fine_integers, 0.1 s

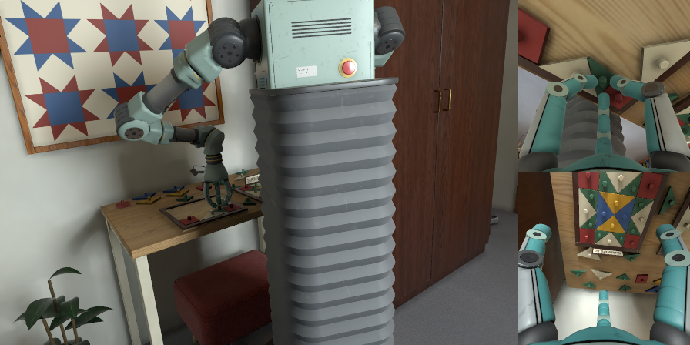R 521 26 234, 0 0 -100, 0 100 0, 142, tips 0 -82 147, 71 41 147, -71 41 147. L 306 280 45, 0 0 -100, 100 -3 0, 22, tips 0 19 146, 16 -10 146, -16 -9 146. Base. Camera -905 319 462, 95 -15 -26, -18 -98 -9
52102,2604,23420,11,-31389,36,14210,0,-8180,14669,7068,4080,14675,-7068,4079,14675,30574,28031,4525,-22502,-21901,5,2170,0,1874,14630,1639,-952,14649,-1634,-940,14630,0,0,0

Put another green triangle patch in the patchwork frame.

52115,2583,23419,8,-31401,18,14210,0,-8180,14669,7068,4079,14675,-7068,4079,14675,32425,24719,6890,-24303,-19876,19,2190,0,1885,14630,1645,-968,14645,-1671,-914,14635,0,0,0
